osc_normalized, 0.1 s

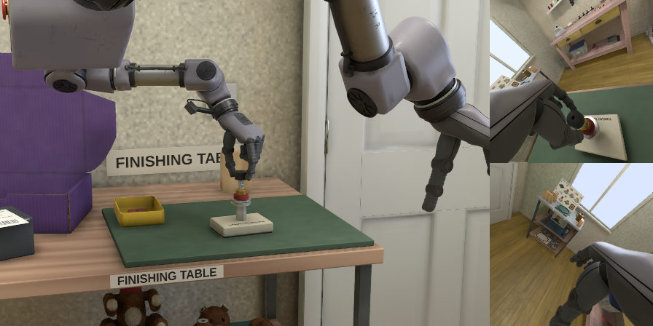R 487 -386 271, 0 0 -100, 100 0 0, 96, tips 15 -12 123, 26 105 124, 5 106 125, -16 106 122, -40 102 103. L 397 392 149, 0 -1 -100, -60 80 -1, 21, tips 15 -21 125, 23 -70 126, 5 -44 64, -12 -42 57, -27 -39 52. Base. Camera -78 -1260 524, 27 94 -20, 96 -28 0

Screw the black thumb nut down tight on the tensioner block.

[0.000, 0.000, 0.000, 0.000, 0.000, 0.000, -1.00, 0.000, 0.000, 0.000, 0.000, 0.000, 0.000, 0.000, 0.000, 0.000, 0.000, 0.000, 0.000, 0.000, 0.000, 0.000, -0.002, 0.002, 0.001, -0.001, -0.002, 0.289, 0.56, 0.000, 0.000, 0.000, 0.000, 0.000, 0.000, 0.000, 0.003, 0.010, 0.000, 0.003, 0.010, 0.001, 0.003, 0.009, 0.000, 0.000, 0.000]
